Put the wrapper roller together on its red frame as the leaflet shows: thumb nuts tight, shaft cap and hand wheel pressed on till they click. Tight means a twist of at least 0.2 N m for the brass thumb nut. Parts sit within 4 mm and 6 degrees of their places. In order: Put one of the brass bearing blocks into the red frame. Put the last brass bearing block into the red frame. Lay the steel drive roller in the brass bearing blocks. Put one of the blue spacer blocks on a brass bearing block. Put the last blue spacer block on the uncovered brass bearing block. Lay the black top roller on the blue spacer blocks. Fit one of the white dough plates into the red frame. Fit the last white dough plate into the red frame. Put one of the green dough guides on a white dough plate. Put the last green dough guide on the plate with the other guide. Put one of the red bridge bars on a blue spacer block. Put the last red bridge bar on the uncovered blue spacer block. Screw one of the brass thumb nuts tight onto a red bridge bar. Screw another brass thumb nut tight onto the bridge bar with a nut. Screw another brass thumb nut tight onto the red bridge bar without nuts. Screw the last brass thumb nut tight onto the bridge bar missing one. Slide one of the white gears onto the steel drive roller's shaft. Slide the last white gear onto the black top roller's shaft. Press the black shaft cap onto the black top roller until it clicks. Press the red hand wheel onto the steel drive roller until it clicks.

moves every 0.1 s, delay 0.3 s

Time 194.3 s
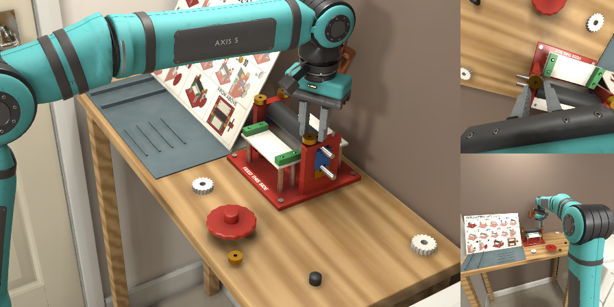C535 R537675517500600500413500550027

R514499513
R515500524
R507500523
R495500507
R483498487
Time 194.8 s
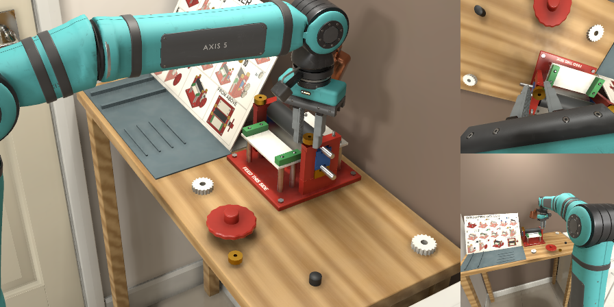C535 R536675513499600500413500549027

R483497475
R490497476
R502497492
R515499513
R515501524
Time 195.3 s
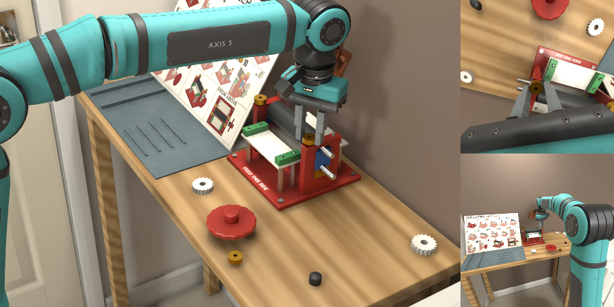C535 R535675512500600500413500550026

R508501523
R495500507
R483499487
R483497476
R490498476
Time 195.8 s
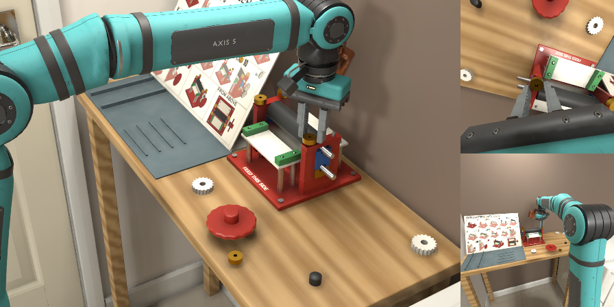C535 R538676517499600500413499550026

R503498492
R514499513
R515500524
R507500523
R495500508
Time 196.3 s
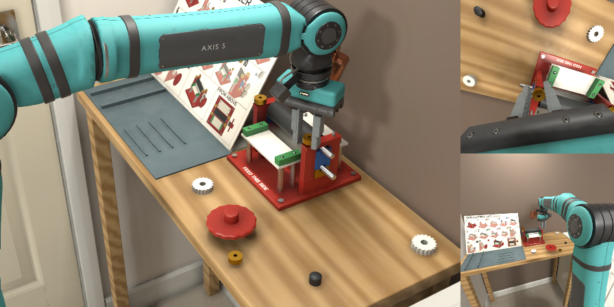C535 R535675511500600500413500550027

R483499487
R483497476
R490497476
R502497492
R514499513
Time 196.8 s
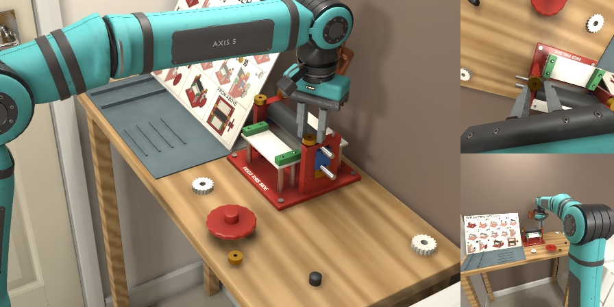C535 R536676514500600500413500550027

R515500524
R507500523
R495500508
R484499487
R483498475
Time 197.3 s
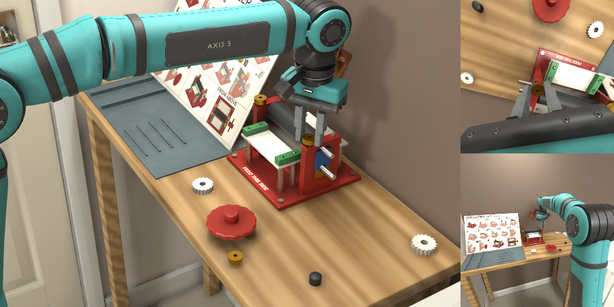C535 R537675515499600500413499549027

R490498476
R502498492
R515499513
R515500524
R507500523
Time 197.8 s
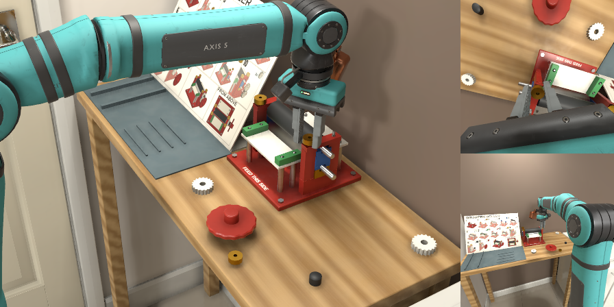C535 R534675511500600500413500550026

R495500507
R483499487
R483497475
R490497476
R502498492
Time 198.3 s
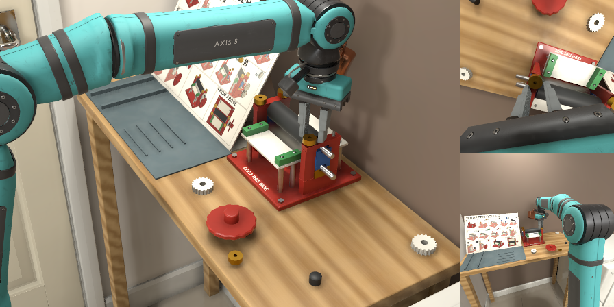C535 R537676517500600500413500550027

R514499513
R515500524
R507500523
R495500508
R484499487
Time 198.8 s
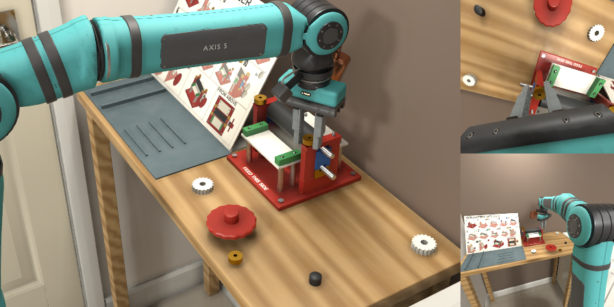C535 R536675513500600500413500549027

R483498476
R490498476
R501498491
R514499512
R516500523
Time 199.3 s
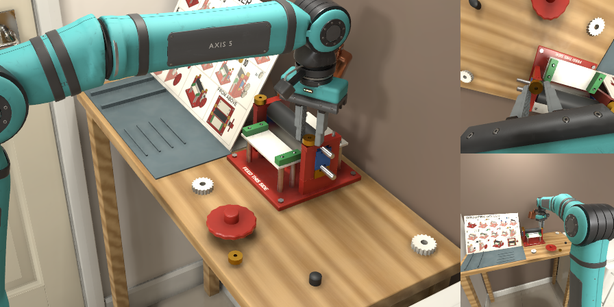C535 R535676512500600500413500549027

R512500523
R503500510
R495499496
R490498489
R492498490
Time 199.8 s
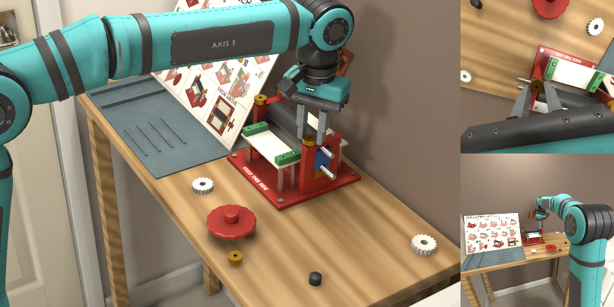C535 R538676516499600499413499549026

hold
hold
hold
R499499500500500500486
hold
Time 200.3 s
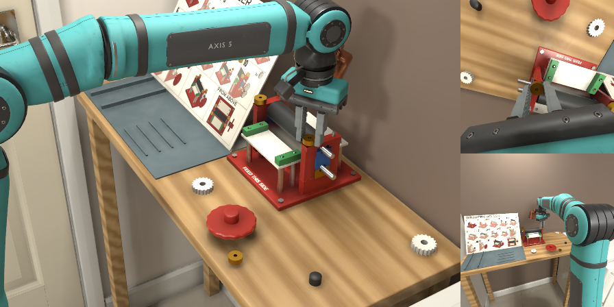C535 R536676514500600500413500550026

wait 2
R499498500500501500500
R499498500500507500500
R499498500500514500500
R499498500500520500500
R498498500500522500500
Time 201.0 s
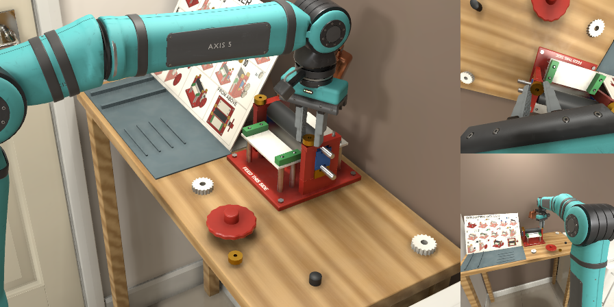C535 R536676514500600500414500551024

R498498500500519500500
R498498500500515500500
R499498500500510500500
R499499500500509500500
R499499500500509500500
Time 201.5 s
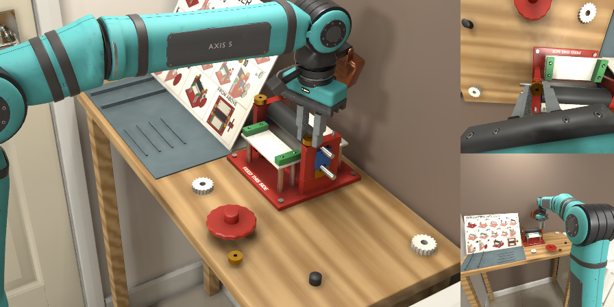C535 R536676514500600500430500571023

R498499500500509500500
R498499500500509500500
R499499500500498500500
R499499500500496500500
hold
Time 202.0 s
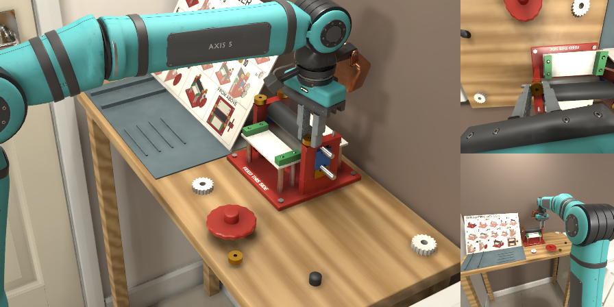C535 R536676514500600500437500578023

hold
hold
R499498500500501500500
R499498499500504499500
hold
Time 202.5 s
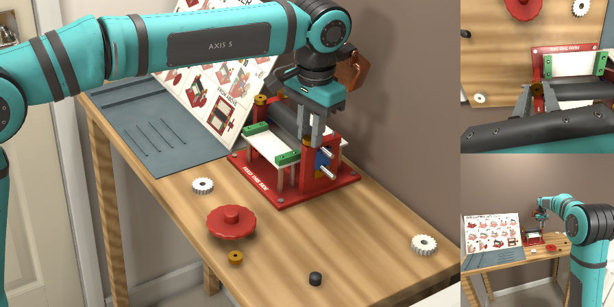C535 R536676514499600500436500576023

hold
hold
hold
R499498499500502500510
hold
hold
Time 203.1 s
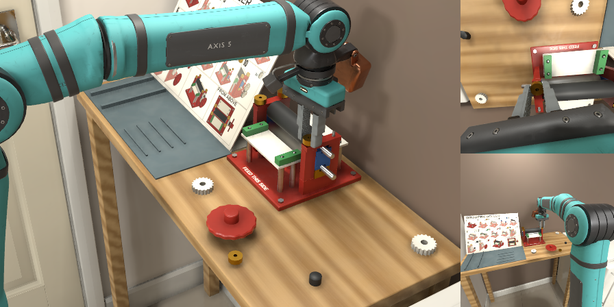C535 R536676514500600500437500578023

hold
hold
hold
R499486500
R498475499500498500500
R491470490500492500500
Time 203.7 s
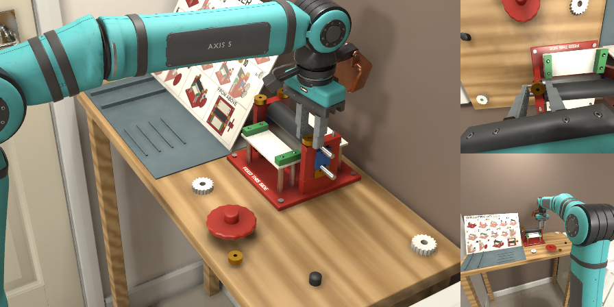C535 R536676513500600500439500579033

R483477479500484500503
R474493467500476500500
R468510458500470500500
R464523454500466500500
R462529452500464500503
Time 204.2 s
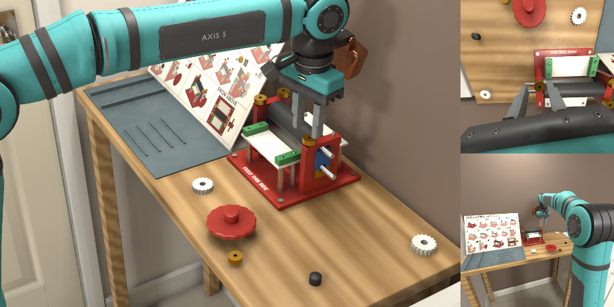C535 R532668508500600500429500570036

R462531452500464500500
R462531452500464500500
R462531452500464500500
R462530452500464500504
R463530452499464500500
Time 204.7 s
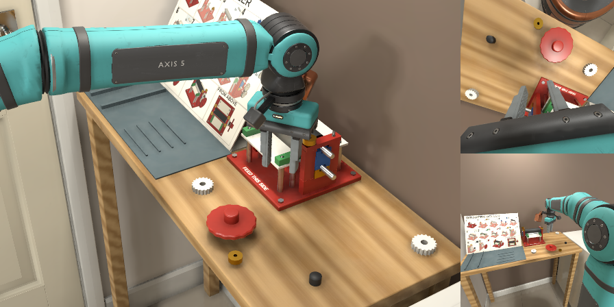C535 R518679490500600500404500529039

R464530454499466500500
R471531463499473500500
R479529474500481500500
R489521486
hold
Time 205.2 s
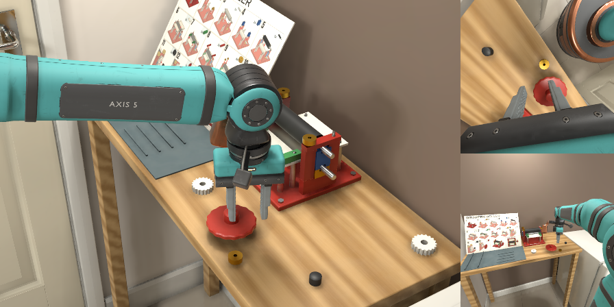C535 R504691472500600500402500482043

hold
hold
hold
R498510499499500500500
R497522499
R497528499
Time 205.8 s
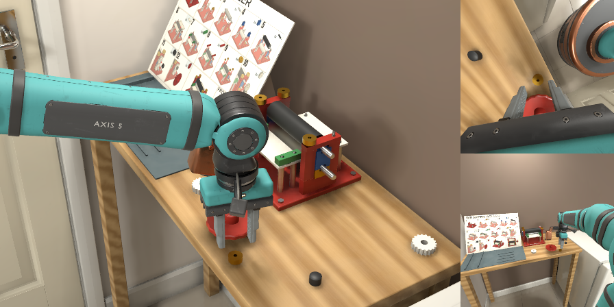C535 R502697468500600500404500473043

R498526499
R499516500
R499508500
R499502500
hold
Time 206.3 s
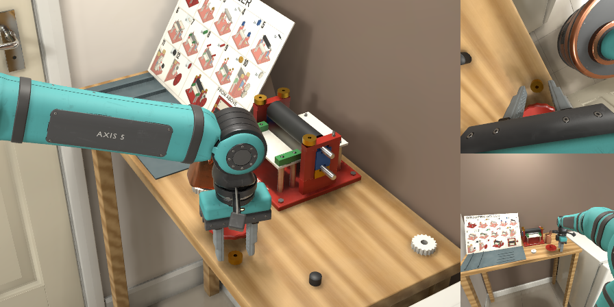C535 R502706468500600500404500473043

R499499500500500500470
hold
hold
hold
hold
